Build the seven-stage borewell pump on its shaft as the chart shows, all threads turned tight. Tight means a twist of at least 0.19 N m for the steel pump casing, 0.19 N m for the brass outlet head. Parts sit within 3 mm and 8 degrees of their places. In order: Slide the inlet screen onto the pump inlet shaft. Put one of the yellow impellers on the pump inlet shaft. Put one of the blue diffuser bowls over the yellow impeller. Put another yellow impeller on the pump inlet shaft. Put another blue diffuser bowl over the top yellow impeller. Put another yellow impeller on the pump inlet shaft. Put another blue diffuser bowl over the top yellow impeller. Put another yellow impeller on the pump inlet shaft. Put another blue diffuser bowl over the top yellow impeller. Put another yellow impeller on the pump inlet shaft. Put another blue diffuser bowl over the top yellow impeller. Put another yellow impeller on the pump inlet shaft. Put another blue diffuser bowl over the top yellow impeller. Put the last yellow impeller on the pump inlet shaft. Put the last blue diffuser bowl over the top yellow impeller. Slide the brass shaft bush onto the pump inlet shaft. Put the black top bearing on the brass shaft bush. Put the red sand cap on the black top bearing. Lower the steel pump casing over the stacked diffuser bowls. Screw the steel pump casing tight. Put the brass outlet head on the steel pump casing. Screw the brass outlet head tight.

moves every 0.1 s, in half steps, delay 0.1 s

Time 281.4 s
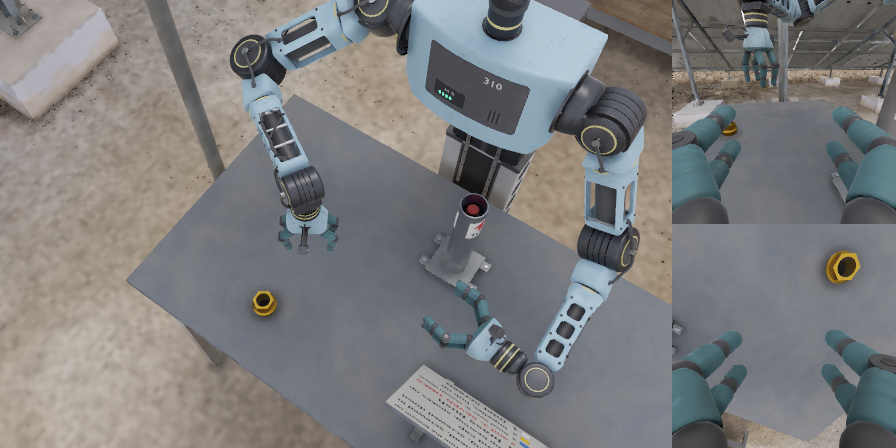C563 R474816402500600500400500505072t518455631i519544631m481545631r481455631e451758475 L544814362428500569569500572085t518550631i519449631m481449631r481550631e623791386

hold
hold
hold
R492508498500492500500t500498500i500502500m500502500r500499500
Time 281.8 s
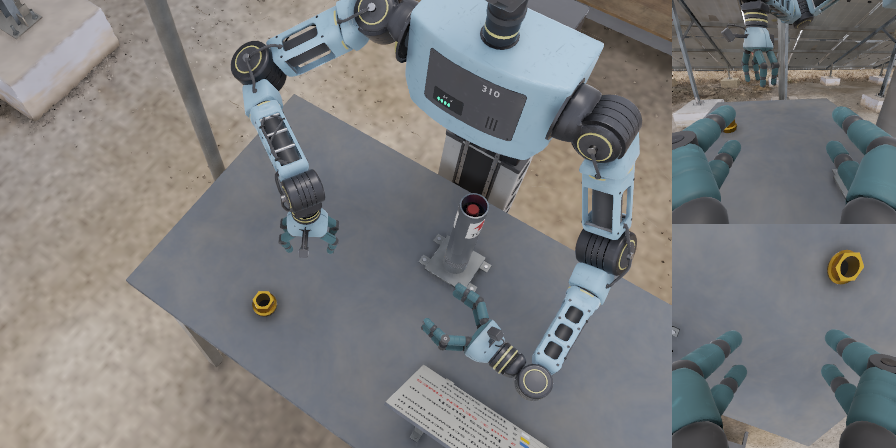C563 R474819402500600500400500505072t518455631i519544631m481545631r481455631e451762475 L544817362428500569569500572085t518550631i519449631m481449631r481550631e624796386

R480516491500482500500
R469528484500470500500
R460534478500462500500r500499500
R455538477500456500500
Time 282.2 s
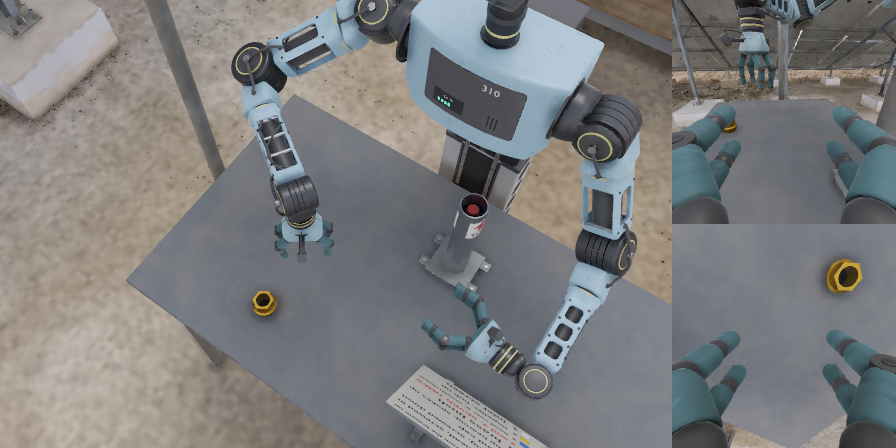C563 R471821401500600500400500496075t518454631i519546631m481546631r481455631e451762475 L544817362428500569569500572085t518550631i519449631m481449631r481550631e623796386

R452538476498454501500
R452538476498454501500
R452540476498454501500
R452540476500454500500
